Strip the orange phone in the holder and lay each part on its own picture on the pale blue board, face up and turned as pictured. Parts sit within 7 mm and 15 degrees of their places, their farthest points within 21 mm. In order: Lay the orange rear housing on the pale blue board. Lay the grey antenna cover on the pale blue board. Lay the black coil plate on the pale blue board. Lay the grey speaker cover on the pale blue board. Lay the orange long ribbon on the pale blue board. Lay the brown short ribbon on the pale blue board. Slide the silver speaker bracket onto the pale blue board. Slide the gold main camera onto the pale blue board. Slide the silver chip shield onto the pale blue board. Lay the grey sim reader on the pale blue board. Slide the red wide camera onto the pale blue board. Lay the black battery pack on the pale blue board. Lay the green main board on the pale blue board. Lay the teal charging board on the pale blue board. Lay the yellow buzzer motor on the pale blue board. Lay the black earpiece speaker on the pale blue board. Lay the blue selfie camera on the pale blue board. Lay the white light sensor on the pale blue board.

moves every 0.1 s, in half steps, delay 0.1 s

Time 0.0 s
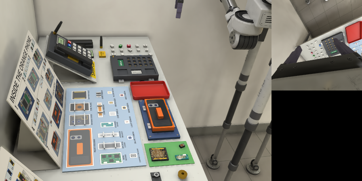C535 R557628588500600500492500400110e617606644

hold
B503502500
B511509500
B522518500
B532527500
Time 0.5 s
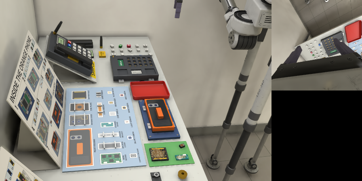C535 R555627586499600500492500400110e616606642

B540533500
B545536500
B547537501
B545537501
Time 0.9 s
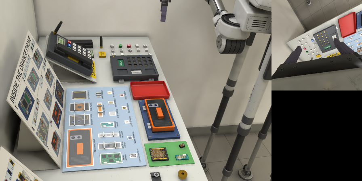C535 R536628573500600500492500400110e599606631

B541533500
B534528500
B524520500
B513511500
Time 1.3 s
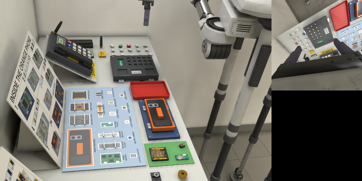C535 R517628559500600500492500400110e578606616

hold
hold
hold
hold
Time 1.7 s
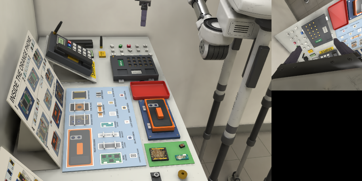C535 R517628559500600500492500400110e577606615

hold
hold
R502494492500492500460
R503490482500484500460
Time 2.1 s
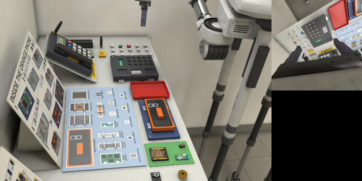C535 R517628559500600500493500400110e577606615

R506496464500476500460
R510506450500468500500
R511514438500462500460
R511520434500462500460e457502488
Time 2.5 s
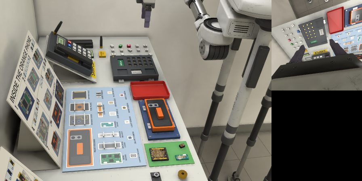C535 R518627551500600500513500401077e571606614

R513526433500462500464e455500484
R513528431500462500500e451502484
R513530431498462500500e447506479
R511532432498464498500e445506477
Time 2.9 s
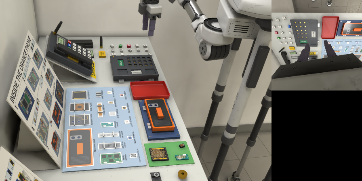C535 R521634534499600500543500410034e558607610

R513534433500464498500
R513536433500462500500
R513536433500462500500
R513536433498462500500e442504461
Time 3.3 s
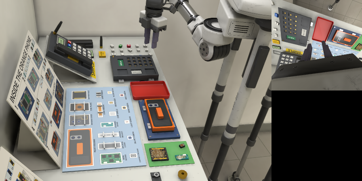C535 R524641520500600500566500425034e545608603

R511538430498464500500e444502457
R511540432500464500500
R513540433500462500500
R513540431498462500500
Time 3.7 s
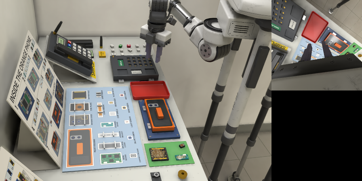C535 R526650505500600500584500446034e533609593

R513542431498462500500
R511544432500462500500
R511546432500464500500e451506436
R513546433498464500500
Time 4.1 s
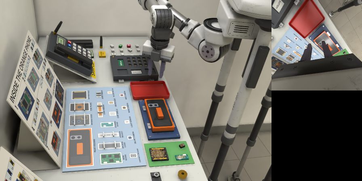C535 R529658492500600501595500468034e523611583

R513548433498462500500
R511552432500462500500
R511554436500462500500
R511552442498464500500
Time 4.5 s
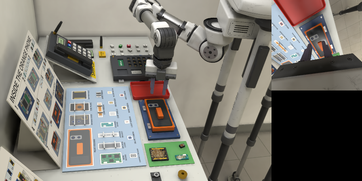C535 R532670476501600501600499499034e512616564

R508544458498472500500
R505536474498480502500
R503520488
R500506498500496500500
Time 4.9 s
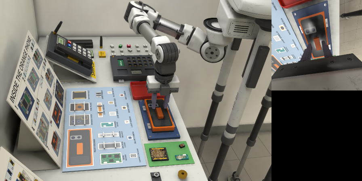C535 R533678470500600500599500514034e508620557

hold
hold
R500500500500520500500
R500500500500542500500
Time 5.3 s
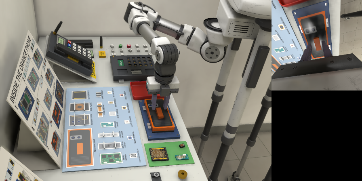C535 R533678470500600500599500514034e508620557

R500500500500568500500
R500500500500590500500
R500500500500604500500
R500500500500610500500e504488500
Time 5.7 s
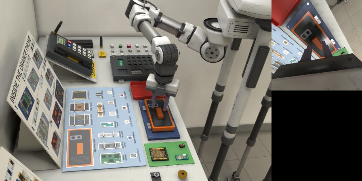C535 R533678470500600500592500460034e509616557

R500500500500614500500
R500500500500614500500e498506500
R500500500500614500500e500502500
R500500500500614500500e498506500
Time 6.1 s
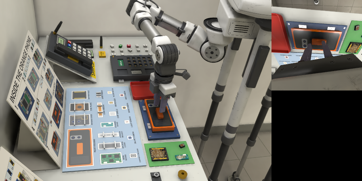C535 R533678470500600500533500406034e510613557

R500500500500614502500e500500500
R500500500500614500500e502496500
R500500500500614500500e500502500
R500500500500614500500
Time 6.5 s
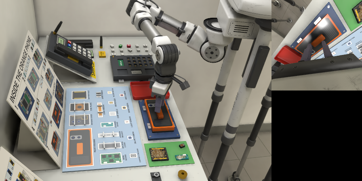C535 R533678470500600500443500418034e510614557

R500500500500610500500e498506500
R500498500500600500500e498506500
R500500500500576500500
R500500500500552500500
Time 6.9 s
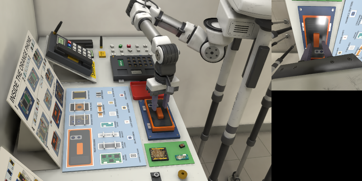C535 R533678470500600500405500469034e510614557

R500500500500528500500
hold
hold
hold
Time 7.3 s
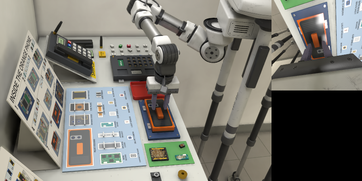C535 R533678470500600500401500486034e511611557

R502508502
R502518504500498502500
R502522504
R502520502500498500500
R500516500
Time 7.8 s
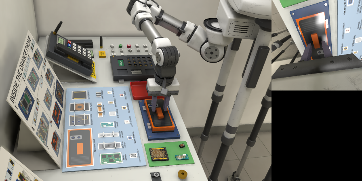C535 R533681470499600500401499485034e511612557

R500510500
R500504500
hold
R500500500500500500492
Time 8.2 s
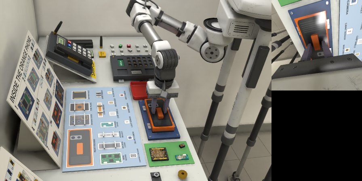C535 R533683471500600500401500485034e510613557

hold
hold
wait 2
R500500500500500500492
hold
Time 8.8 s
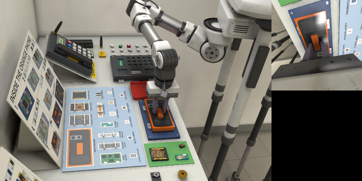C535 R533683471500600500401500485020e510613557

R500500500500500500492
hold
R500500500500500500492
R500498500
R500490500
R500480500
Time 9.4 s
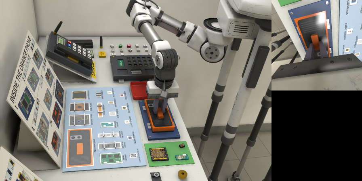C535 R533683471500600500401500485018e510613557

R500466500
R498456498
R490476494
R477490487
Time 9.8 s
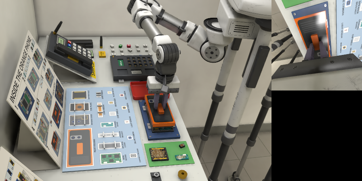C535 R532677470500600500401500485018e511611557

R453496474
R434500461
R418502452
R412504448
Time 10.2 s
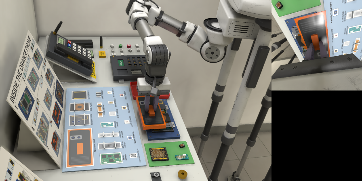C535 R522676464500600500401500485018e510612554

R409506445
R409508445
R409510445
R407510445
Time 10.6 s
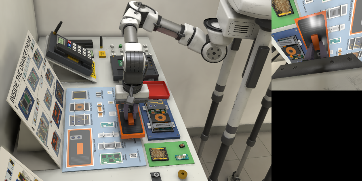C535 R503678453501600500401501485018e507616544

R407510445
R409512445
R409512445
R409514445
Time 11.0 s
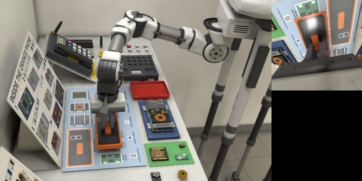C535 R481681440501600501401501485018e505622526

R412514448498500502500
R422516454
R444514467
R465512478
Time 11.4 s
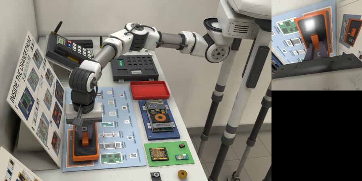C535 R466684432501600500401501485018e506626514

R485506489
R494502496
hold
hold
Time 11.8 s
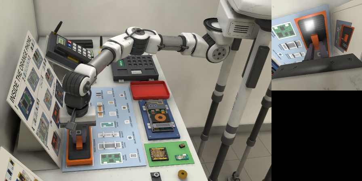C535 R463685430500600500401500485018e507628508

R502510500500502500500
R502518502500502500510
R502514502
hold
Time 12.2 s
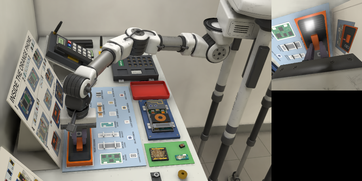C535 R463687430500600500401500486021e507629509

hold
R500498500
R500486500
R502472502
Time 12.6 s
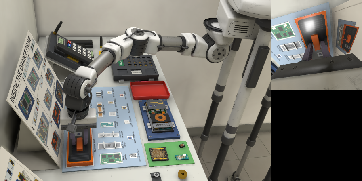C535 R463687430500600500401500486028e507629509

R510474508
R523484517
R544492534
R564492551500500498540
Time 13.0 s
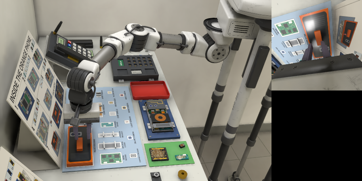C535 R468682434499600500401499486028e506625516

R579492562500500498540
R589492566500500500540
R591496569500500500540
R591496571500500498540
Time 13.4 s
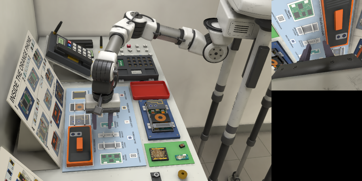C535 R483681445499600499401499486047e505621531

R591498571502500498530
R591498569
R591500569
R591500571
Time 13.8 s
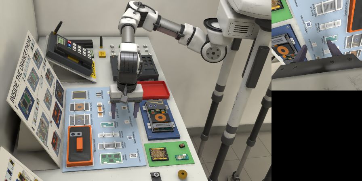C535 R502680460499600500401499486072e507617548

R591500571
R589502568e521496563
R583506564
R575506558
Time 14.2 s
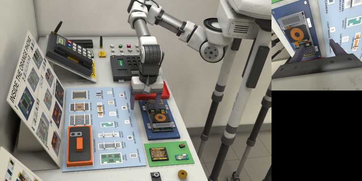C535 R523681476499600500401499486084e513614565

R556506541
R535508526
R515506511
hold
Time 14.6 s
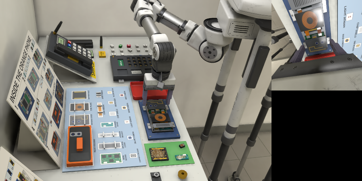C535 R531682482499600500401499486084e515614570

hold
R500500500
R500502500
R500510500500500498500
R500518502
R500518502
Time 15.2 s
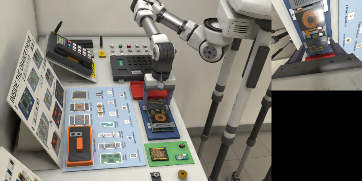C535 R532683482500600500401500486084e515614570

R500512500
R500506498
hold
hold
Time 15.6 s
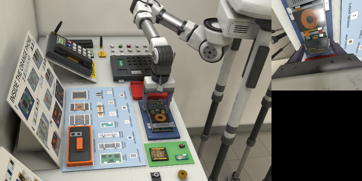C535 R532686482500600500401500485084e514616570

R500500500500500500492
hold
hold
hold
R500500500500500500492
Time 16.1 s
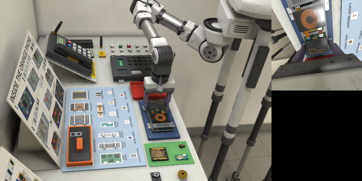C535 R532686482500600500401500485076e514616570

hold
R500500500500500500492
hold
R500498500
R500490500
R500482500
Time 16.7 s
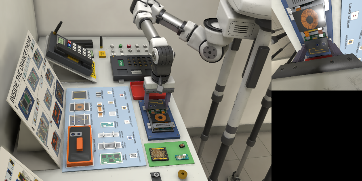C535 R532686482501600500401501485070e514616570

R500470500
R498472500
R488480497
R476490495
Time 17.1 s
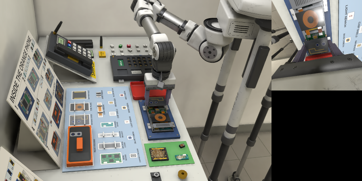C535 R532681482500600500401500485070e515614570

R453496488
R431500481
R415504476
R407506473
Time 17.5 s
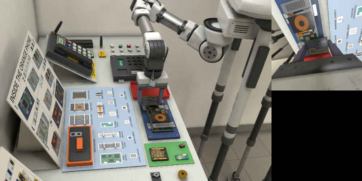C535 R520680479501600500401501485070e514615568

R405506471
R403508473
R403510473
R405510473
